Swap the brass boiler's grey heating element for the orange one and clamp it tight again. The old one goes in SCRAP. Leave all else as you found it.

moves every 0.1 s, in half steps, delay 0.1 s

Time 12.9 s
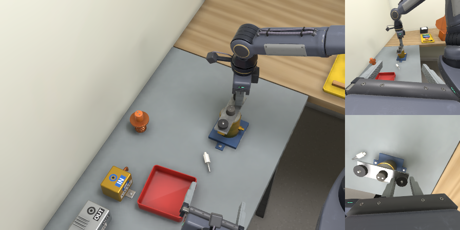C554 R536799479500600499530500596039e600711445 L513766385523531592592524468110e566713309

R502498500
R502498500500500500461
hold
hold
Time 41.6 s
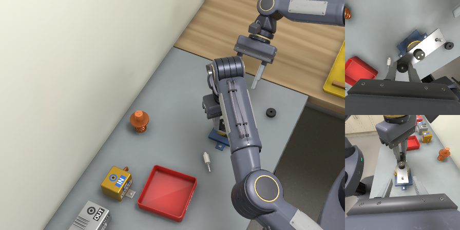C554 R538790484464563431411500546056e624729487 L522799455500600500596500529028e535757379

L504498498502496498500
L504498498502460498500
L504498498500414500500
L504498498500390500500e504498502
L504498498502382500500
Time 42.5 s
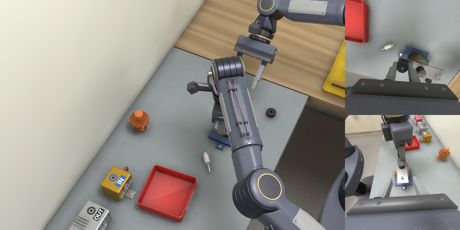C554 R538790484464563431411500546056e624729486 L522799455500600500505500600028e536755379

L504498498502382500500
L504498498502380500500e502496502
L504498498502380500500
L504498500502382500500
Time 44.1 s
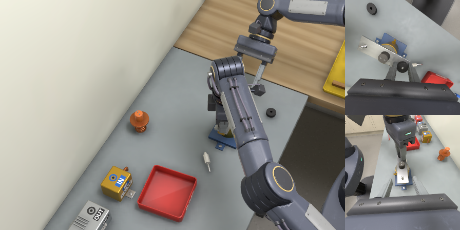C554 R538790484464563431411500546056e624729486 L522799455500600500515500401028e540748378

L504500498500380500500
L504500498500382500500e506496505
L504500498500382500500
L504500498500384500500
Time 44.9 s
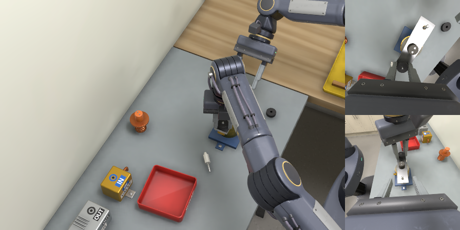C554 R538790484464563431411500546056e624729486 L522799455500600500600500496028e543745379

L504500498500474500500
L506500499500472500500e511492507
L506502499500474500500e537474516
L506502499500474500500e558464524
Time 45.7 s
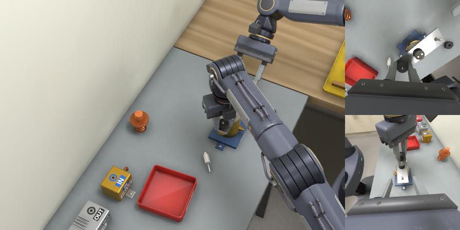C554 R538790484464563431411500546056e624729486 L522799455500600500596500529028e554738383

hold
hold
hold
hold
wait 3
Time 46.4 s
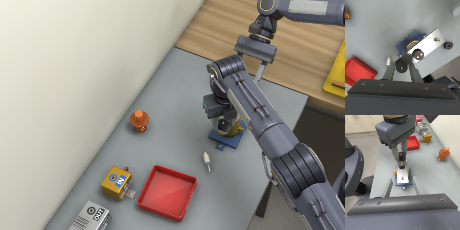C554 R538790484464563431411500546056e624729486 L522799455500600500596500529038e554738383

R500500496
hold
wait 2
L502498498500546500500
L502498498500594500500
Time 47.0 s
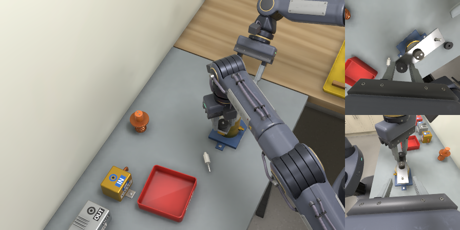C554 R538790484464563431411500546056e624729487 L522799455500600500596500527038e554738383

L502498498500618500500
L500498496500616500500
L500500496500616500500
L502500496500618500500
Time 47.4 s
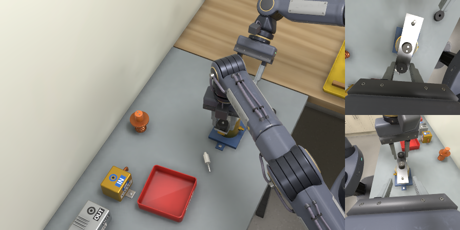C554 R538790484464563431411500546056e624729487 L522799455500600500586500448038e551739382

L502498498500618500500
L500498498500616500500
R502498496 L500498498500616500500
L502500496500618500500
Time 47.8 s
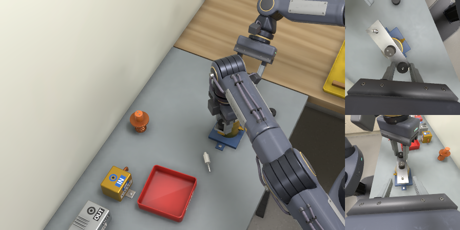C554 R538790484464563431411500546056e624729487 L522799455500600500529500404038e549740381

L502498496500618500500
L500498496500618500500
L502498498500616500500
L502500498500620500500e484516498
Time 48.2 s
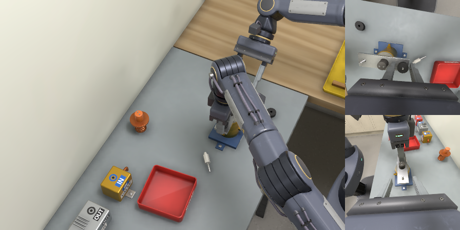C554 R538790483464563431411500546056e624729486 L522799455500600500449500414038e547741380

L502498498500618500500
L500498496500618500500
L502498496500616500500
L500500498500614500500
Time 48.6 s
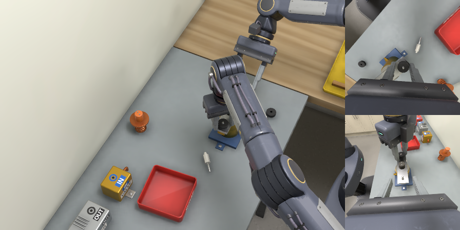C554 R538790483464563431411500546056e624729486 L522799455500600500402500482038e544743379

L500500498500616500500
L502498498500618502500e488514499
L502498496500618502500
L502498496500618500500
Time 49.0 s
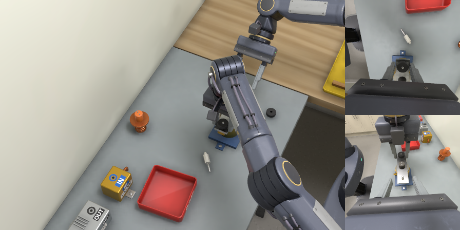C554 R538790483464563431411500546056e624729486 L522799455500600500427500569038e542746379

L500500498500618500500
L502498498500618500500
L502498498500616500500
L502498496500616500500
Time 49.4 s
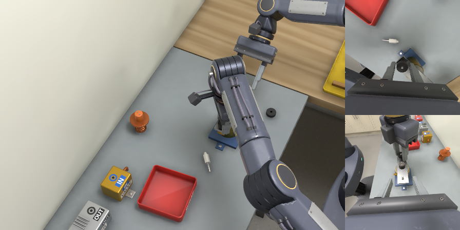C554 R538790483464563431411500546056e624729486 L522799455500600500502500600038e540748379

L500498496500618500500e490516501
L500498498500612500500
L500500498500582500500
L502498498500548500500
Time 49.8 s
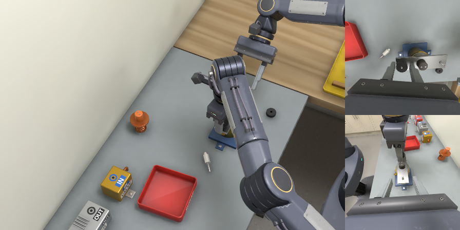C554 R538790483464563431411500546056e624729486 L522799455500600500573500569038e539750379

L502498496500530500500
L502498498500526500500
L500500498500524500500
L502498498502524500500
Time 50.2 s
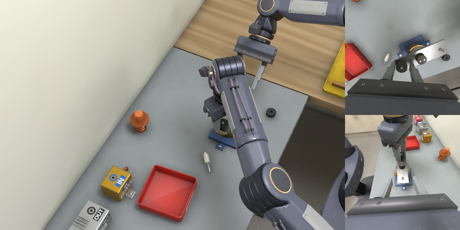C554 R538790483464563431411500546056e624729486 L522799455500600499587500550038e539750379

L502498496502526500500
L504498496500526500500e488522503
L502500498500524500500e475552510
L498500498500514500500e479548508
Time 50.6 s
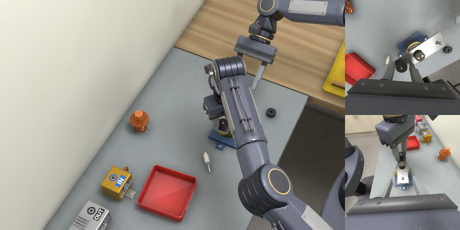C554 R538790483464563431411500546056e624729486 L523799455500600500594500533038e536755379

L498498496500506500500
hold
L502498496500500500461
hold
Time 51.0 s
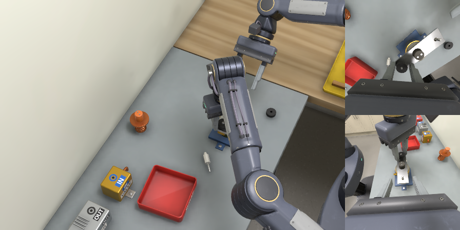C554 R538790483464563431411500546056e624729486 L522799455500600500596500529038e535757379

hold
hold
hold
hold
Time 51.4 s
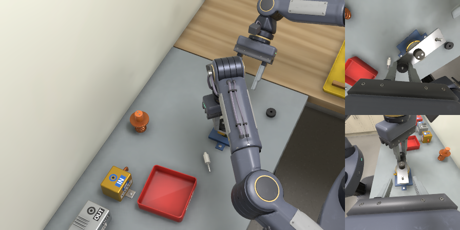C554 R538790483464563431411500546056e624729486 L522799455500600500596500529028e535757379

hold
L504494498e499508506
L504488498500496500500e501512510
L504488498500460500500e503508508
L504486498502418500500e504498504
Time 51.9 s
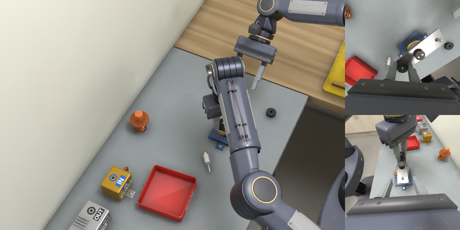C554 R538791483464563431411500546056e624729486 L522799455500600499593500538028e534759379

L504486498502394500500
L504488498502388500500
L504488498502388500500
L504488498502386500500e504496504
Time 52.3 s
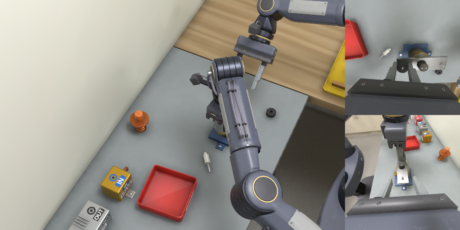C554 R538790483464563431411500546056e624729486 L522799455500600499540500592028e535757379

L504488498502386500500
L504488498502388500500
L504488498502388500500
L504488498502388502500
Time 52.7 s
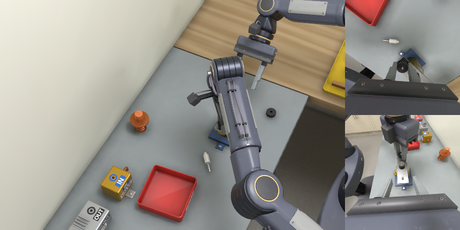C554 R538790483464563431411500546056e624729486 L522799455500600500462500592028e535756379

L504488498500390502500e508494505
L504488498500390500500e505498507
L504488498502386500500e506496505
R502498498 L504488498502388500500e506492503
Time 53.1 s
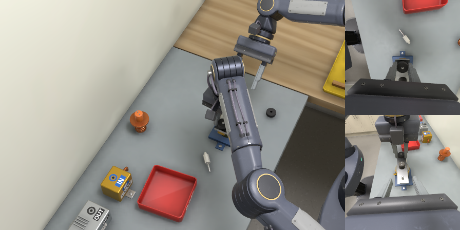C554 R538790483464563431411500546056e624729486 L522799455500600499412500547028e535756379

L504488498502388500500e506492503
L504488498502388500500e506490503
L504488498502390500500e508490505
L504488498502388500500e508488505
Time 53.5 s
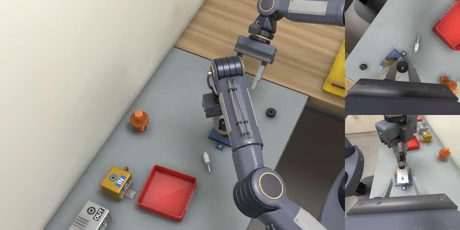C554 R538790484464563431411500546056e624729486 L522799455500600500408500461028e536754379

L504488498500388500500e510492505
L504488498500388502500e510492505
L504488498500390502500e510492505
L504488498500390502500e510490505
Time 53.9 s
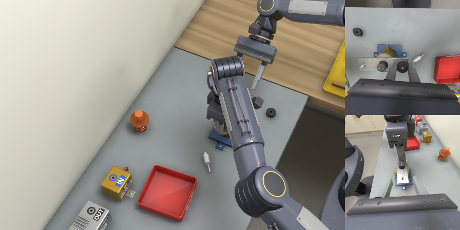C554 R538790484464563431411500546056e624729486 L522799455500600500464500407028e537752378

L504488498500390500500e512490505
L504488498500390500500e510492505
L504488498500388500500e510492505
L504488498500388500500e510492505
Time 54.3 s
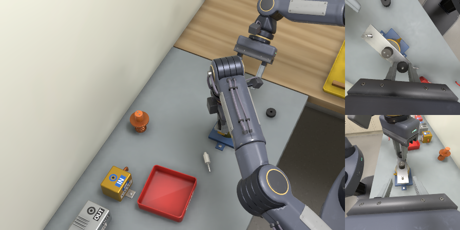C554 R538790484464563431411500546056e624729486 L522799455500600500542500409028e538751378

L504488498500390500500e512492505
L504488498500388500500e512492505
L504488498500390500500e512492505
L504488498500394500500e510492505
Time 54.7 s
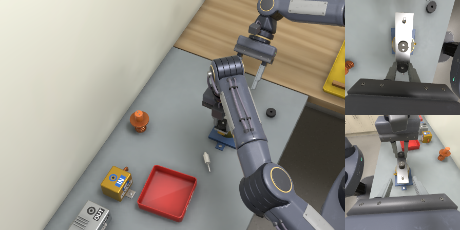C554 R538790484464563431411500546056e624729486 L522799455500600500590500457028e539749378

L504488498500420500500
L504488498500452500500
L504490498500472500500
L508492499500478500500e521484510
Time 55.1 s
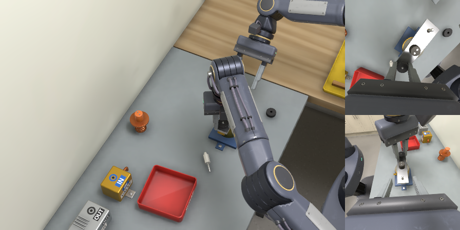C554 R538790484464563431411500546056e624729486 L522799455500600500600500505028e540748378

L506492499500480500500e545462514
L506492499500480500500e560454520
L506492499500478500500e562462524
L506490499500478500500e558472526
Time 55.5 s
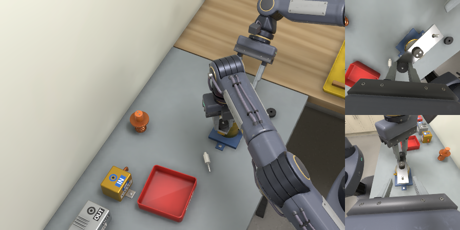C554 R538790484464563431411500546056e624729486 L522799455500600500597500523028e550739381

L506492499500478500500e557480530
L506490499500480500500e555488532
L506492499500480500500e553496531
L504496498500480500500e547504531
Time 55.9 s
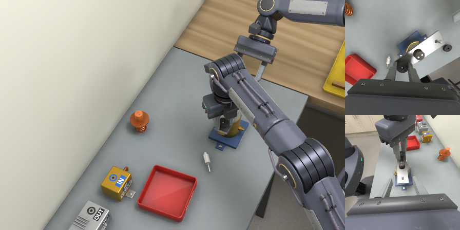C554 R538790484464563431411500546056e624729486 L522798455500600500593500538028e561736386

L504500498500480500500e545508533
L504500498500482500500e543512534
L504500496500482500500e541516536
L504500496498482500500e541524536
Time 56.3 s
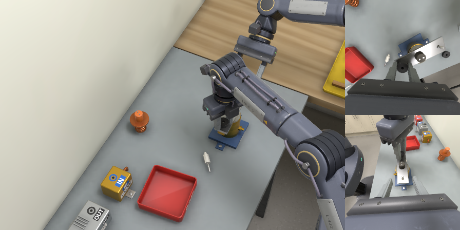C554 R538790484464563431411500546056e624729486 L522798455500600500586500551028e570737392

L504500496498482500500e538532538
L502500496500482500500e536538540
L502500498500482500500e534546542
L500502496500480500500e532560545
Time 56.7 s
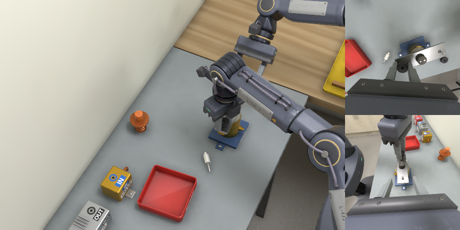C554 R538790484464563431411500546056e624729486 L522798455500600500578500562028e578744400

L502500496500480500500e525576551
L504498498e516566538
L504496500500496500500e505534515
Le498508502
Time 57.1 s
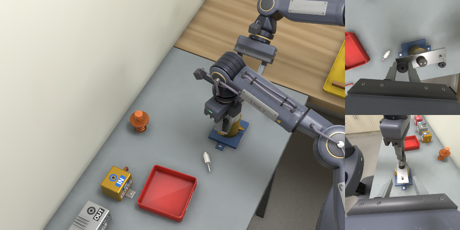C554 R538790484464563431411500546056e624729486 L522798455500600500572500569028e582755407

L504498498
hold
L504490498500506500500
L504478498500514500500
